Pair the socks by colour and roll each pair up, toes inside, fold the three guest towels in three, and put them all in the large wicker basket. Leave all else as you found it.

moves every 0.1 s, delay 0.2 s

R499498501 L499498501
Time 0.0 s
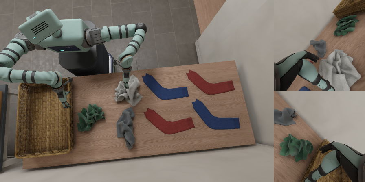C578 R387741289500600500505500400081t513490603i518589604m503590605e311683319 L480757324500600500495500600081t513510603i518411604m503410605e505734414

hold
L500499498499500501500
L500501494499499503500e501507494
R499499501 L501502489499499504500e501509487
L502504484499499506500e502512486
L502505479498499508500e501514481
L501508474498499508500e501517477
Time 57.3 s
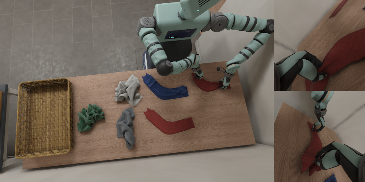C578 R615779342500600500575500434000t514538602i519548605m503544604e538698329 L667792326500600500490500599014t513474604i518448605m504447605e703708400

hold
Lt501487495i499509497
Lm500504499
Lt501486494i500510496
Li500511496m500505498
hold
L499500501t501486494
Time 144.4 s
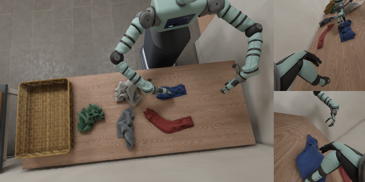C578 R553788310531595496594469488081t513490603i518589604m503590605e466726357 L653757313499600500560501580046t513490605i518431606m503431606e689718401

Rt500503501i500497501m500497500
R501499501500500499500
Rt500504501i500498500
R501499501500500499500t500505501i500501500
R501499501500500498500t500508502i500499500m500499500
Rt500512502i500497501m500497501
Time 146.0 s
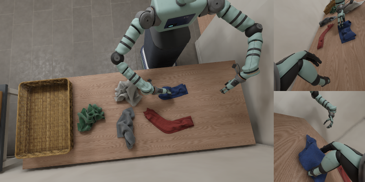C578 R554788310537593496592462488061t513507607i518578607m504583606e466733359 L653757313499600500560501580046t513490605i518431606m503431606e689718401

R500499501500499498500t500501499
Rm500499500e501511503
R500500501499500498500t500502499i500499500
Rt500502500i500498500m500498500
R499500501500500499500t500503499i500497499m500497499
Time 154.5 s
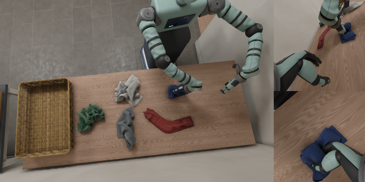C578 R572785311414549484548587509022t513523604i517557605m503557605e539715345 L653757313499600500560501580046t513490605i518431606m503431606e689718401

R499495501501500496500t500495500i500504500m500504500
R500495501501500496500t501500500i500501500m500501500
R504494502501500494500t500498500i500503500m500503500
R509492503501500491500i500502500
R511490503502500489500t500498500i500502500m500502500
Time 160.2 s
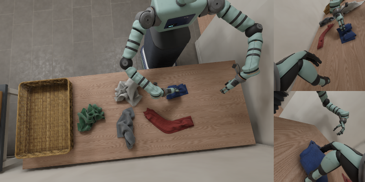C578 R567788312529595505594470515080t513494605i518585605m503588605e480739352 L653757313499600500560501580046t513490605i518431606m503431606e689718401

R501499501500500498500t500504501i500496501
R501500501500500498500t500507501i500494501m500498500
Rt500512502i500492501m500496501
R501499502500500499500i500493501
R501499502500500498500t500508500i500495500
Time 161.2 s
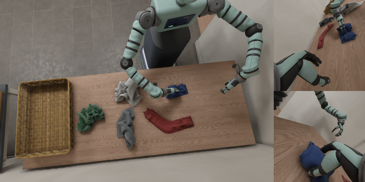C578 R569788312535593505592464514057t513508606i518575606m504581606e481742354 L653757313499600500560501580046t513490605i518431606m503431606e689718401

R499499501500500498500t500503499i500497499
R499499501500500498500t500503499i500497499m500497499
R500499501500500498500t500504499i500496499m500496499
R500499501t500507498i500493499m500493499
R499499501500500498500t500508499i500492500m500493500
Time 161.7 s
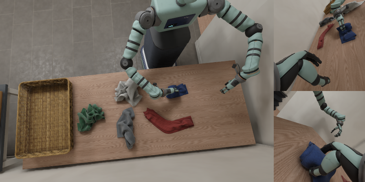C578 R569789312539592506591461514047t513513605i517570605m504576605e481744354 L653757313499600500560501580046t513490605i518431606m503431606e689718401

Rt500508499i500492500m500492500
R500499501501500498500t500507499i500493499m500493500
R500499501501500498500t500507499i500493499m500494500
R499499502500500498500t500506499i500494499m500495500
Rm500496500
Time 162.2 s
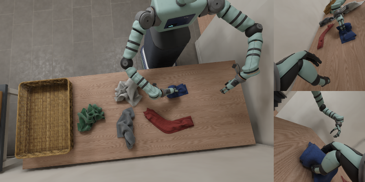C578 R569789312542591507590458514028t513522603i517560605m504566605e481745355 L653757313499600500560501580046t513490605i518431606m503431606e689718401

R499499501500499498500t500504499i500496499m500496499
hold
R499499501500500498500t500504499i500496499m500497499
R499499501500500498500t500505499i500495499m500497500
R499500501500500498500
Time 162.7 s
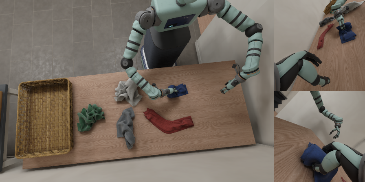C578 R568789312545589507588455515021t513525603i517557604m504561604e481746356 L653757313499600500560501580046t513490605i518431606m503431606e689718401

R499499501500500498500t500505499
R499499501501500498500i500495500m500498500e505508503
R499499501501499498500t500505499
R499499501500499498500i500495499m500497499
R499499501t500506499i500494499
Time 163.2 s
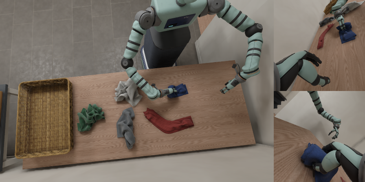C578 R568789312548587508586451515018t513527603i518555605m504559605e482749357 L653757313499600500560501580046t513490605i518431606m503431606e689718401

R499499501500500499500e503506502
Rm500497500
Rt500506498i500494498
Ri500493498m500497500
Rt500507498
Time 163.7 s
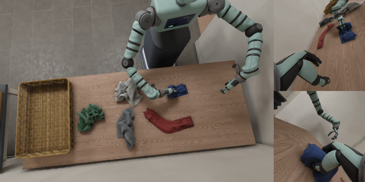C578 R568789312549587508585450515015t513528603i518554605m504557605e482751358 L653757313499600500560501580046t513490605i518431606m503431606e689718401

Rm500497499
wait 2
R500497501499500503500
R500494501499500506500
R501492501499500509500
R502490500498500512500
R503490501497499514500
R503491501498499514500
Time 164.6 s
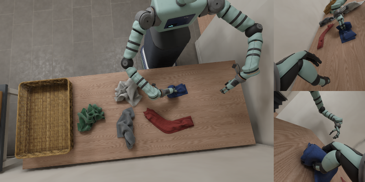C578 R568787312539592507590460516015t513528603i518554605m504557605e481745355 L653757313499600500560501580046t513490605i518431606m503431606e689718401

R503491501498499514500
R503492501497499514500
R504493502497499513500
R504494502498499513500
R504494502498499514500
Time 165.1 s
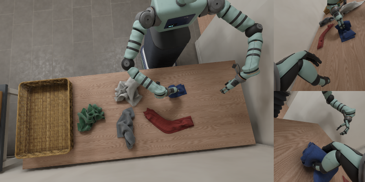C578 R569784312514599502597486519015t513527603i518553605m504556604e485734349 L653757313499600500560501580046t513490605i518431606m503431606e689718401

R504494502497499514500
R505495502497499513500
R505495502497499513500
R505495502497500514500
R505496502497500514500
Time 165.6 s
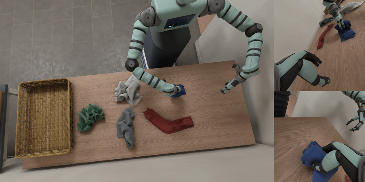C578 R571782312488599497597512520014t513527603i518553605m504556604e494725344 L653757313499600500560501580046t513490605i518431606m503431606e689718401

R505497502497499513500
R505497502497499513500
R505497502497499514500
R505498502497499514500e528488497
R504499502497499513500
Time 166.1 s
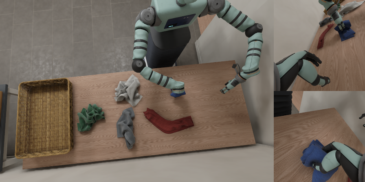C578 R573781312463592492590538520014t513528603i518553605m504556604e506718341 L653757313499600500560501580046t513490605i518431606m503431606e689718401

R504500502497500513500
R504501502497500514500
R504501502497499514500
R504501502496499513500
R504502502496500513500
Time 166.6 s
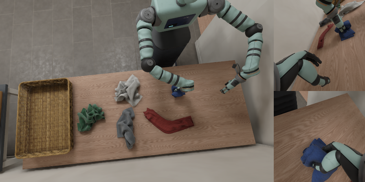C578 R575781313440579486576562518014t513528603i518553605m504556604e521714341 L653757313499600500560501580046t513490605i518431606m503431606e689718401

R503503503497500513500
R503505503497499513500
R503505502497499513500
R503504502497500513500
R502503502497500511500
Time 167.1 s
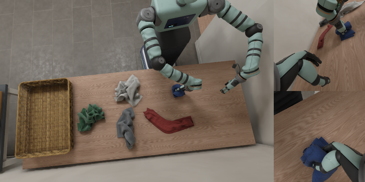C578 R577783313422560481558580514014t513528603i518553605m504556604e537716345 L653757313499600500560501580046t513490605i518431606m503431606e689718401

R501502502497499507500
R500501501498499504500i499495499
Rm500498500
hold
hold
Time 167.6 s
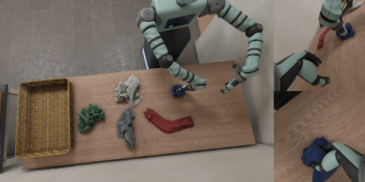C578 R578785313414547479545589511014t513528603i518552605m504556604e545718348 L653757313499600500560501580046t513490605i518431606m503431606e689718401

Rt501508498
Ri500495498
R498498502
Rm500498499
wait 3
Rt501507498i500495499m500499500
Rt501506498i500496499
R498498501501500499500t500503499i500498499m500500501
R498497501501500498500t500498500i500502500m500501500
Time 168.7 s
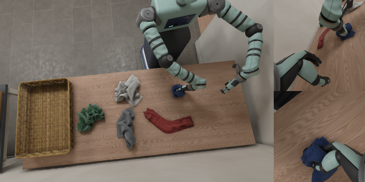C578 R578785313414547479545588511013t513528603i518552605m504555604e544718348 L653757313499600500560501580046t513490605i518431606m503431606e689718401

R498497501501500498500t500492501i500507501m500505501
R498496501500500497500t500494501i500505501m500502500
R499496502500500497500t500490500i500508500m500506500
R499495502501500496500t500496500i500503500m500502500
R501495502502501494500t500495500i500504500m500504500
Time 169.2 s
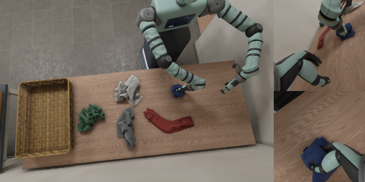C578 R578784313416551479549586512027t513520604i518559605m504559605e542717347 L653757313499600500560501580046t513490605i518431606m503431606e689718401

R505494502502500492500t500498500
R509491503503500488500i500502500m500502500
R511489504504500486500t500498500i500502500m500502500
R507488503503500485500i500502500m500502500
R502487502503500485500t500498500i500502500m500502500
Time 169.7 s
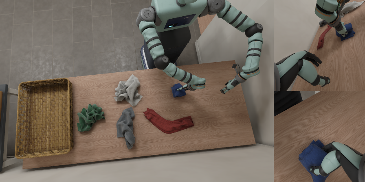C578 R583781315427566482564575516035t513515604i518563605m504563605e536715344 L653757313499600500560501580046t513490605i518431606m503431606e689718401

R498486501504500485500t500497500i500503500m500503500
R495486500504501486500e475496495
R494486500504501486500t500496500i500504500m500504500
R494485500503500486500t500498500i500502500m500502500
R493487499503500486500t500495500i500505500m500504500
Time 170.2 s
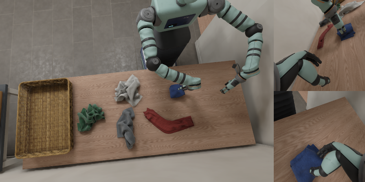C578 R583775315449585488582553520043t512512604i518567605m503567605e521712341 L653757313499600500560501580046t513490605i518431606m503431606e689718401

R493490499503500486500t500498500i500502500m500502500
R492492499504500486500t500494500i500505500m500505500
R490493499504501486500t500498500i500501500m500502500
R489494499503501486500t500494500i500506500m500506500
R488494498503501487500t500498500i500502500m500502500
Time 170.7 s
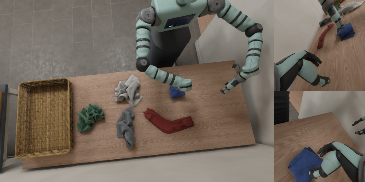C578 R580770314473596494593528522053t512507604i518572605m503572605e505715341 L653757313499600500560501580046t513490605i518431606m503431606e689718401

R486495498503501487500t500493500i500507500m500507500
R486496498503501487500t500498500i500502500m500502500
R488498499503500489500t501494500i500505500m500506500
R491499499502500492500
Rm500503500
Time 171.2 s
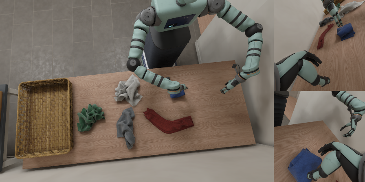C578 R575768313497600499597503522064t512501605i518578606m503578605e492721344 L653757313499600500560501580046t513490605i518431606m503431606e689718401

Rt500499500
hold
R499498501
hold
B508501500
B522502500
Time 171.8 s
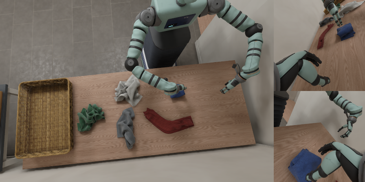C578 R574768312500600500598500522070t513498604i518580606m503581605e490723344 L653757313499600500560501580046t513490605i518431606m503431606e689718401

B534503499
B540503499
B538503500
B527502500
L498493508499500499500 B512501500
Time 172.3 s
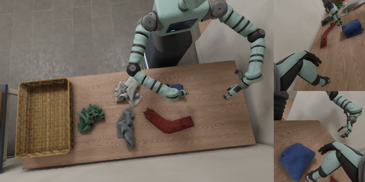C578 R578769297500600501598500522070t513498604i518580606m503581605e496723328 L658758297499600500561500580046t513490605i518431606m503431606e694719384

hold
hold
hold
hold
hold
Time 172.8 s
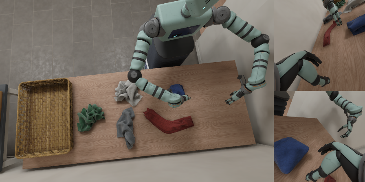C578 R579767295500600499598500522070t513498604i518580606m503581605e496722325 L659756296500600499561501580046t513490605i518431606m503431606e695718382

hold
hold
hold
hold
R491499497500504500500t500501500i500499500m500499500
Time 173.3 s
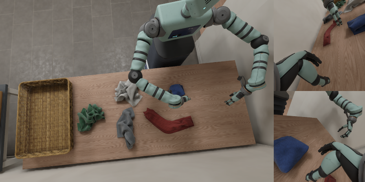C578 R580768293500600500598500522070t513498604i518580606m503581605e496722325 L659757294500600500560500580046t513490605i518431606m503431606e695718382

R482500494500508500500t500505501i500498500
R473499491500512500500t500502500i500499500m500498500
R466498489500515500500t500502500m500499500
R465499489500516500500t500505500i500497500m500498500
R466500489500516500500t500503500i500496500m500496500
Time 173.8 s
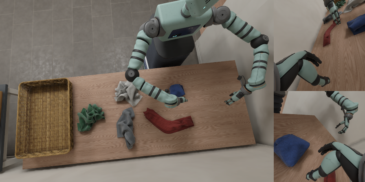C578 R571769289500600500600500508066t513501605i518579606m503580605e487721328 L659757294500600500561500580046t513490605i518431606m503431606e695718381

R467502488500516500500t500504500m500495500
R469502488500515500500t500503500i500496500m500495500
R471501488500514500500t500503500i500496500m500495500
R472502489500513500500t500503500i500496500m500495500
R473502489499512500500t500503500i500496500m500496500
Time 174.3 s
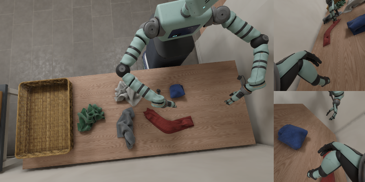C578 R553770282500600500597500477056t513505605i518574606m503574605e475719335 L659757294500600500561500580046t513490605i518431606m503431606e695718381

R474502489499512501500t500503500i500496500m500497500
R476503489500511501500t500501500i500499500m500499500e494495504
R477504489500511500500t500505500i500497500m500497500
R477505489499510500500t500502500i500499500m500498500
R478507488499510499500t500503500i500497500
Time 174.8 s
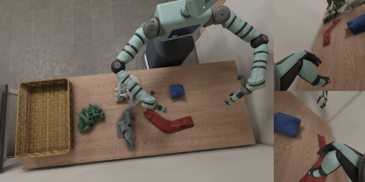C578 R538772275500600500590500456048t513509605i518569606m503569606e469717339 L659757294500600500561500580046t513490605i518431606m503431606e695718381

R478510488500510499500t500501500i500499500
R479511489499509499500t500499500
R483513491499508500500t499500500
R487513492499507500500
R492513496499505500500
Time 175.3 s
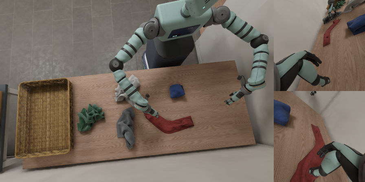C578 R526778268502600499580498440044t513511605i518567606m503568606e467720341 L659757294500600500561500580046t513490605i518431606m503431606e695718381

R497512499499503500500
R499511500500503500500
R500511501500503500500
R500508501
R500505501
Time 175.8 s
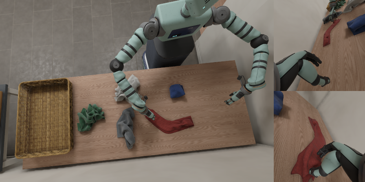C578 R523786266502600499575498434044t512511605i518567606m503568606e467723341 L659757294500600500561500580046t513490605i518431606m503431606e695718381

R500502501
hold
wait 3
R501498501
R502498501
hold
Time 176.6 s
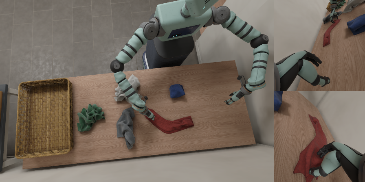C578 R523788266502600498574497433044t512511605i518567606m503568606e467724341 L659757294500600500561500580046t513490605i518431606m503431606e695718381

hold
hold
R500500501
R500503501
R500504501
R500504501
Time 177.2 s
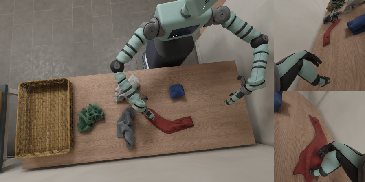C578 R524789266502600498574497433044t512511605i518567606m503568606e468725341 L659757294500600500561500580046t513490605i518431606m503431606e695718381

hold
hold
R500499501
R500500501
R500501501t501500500
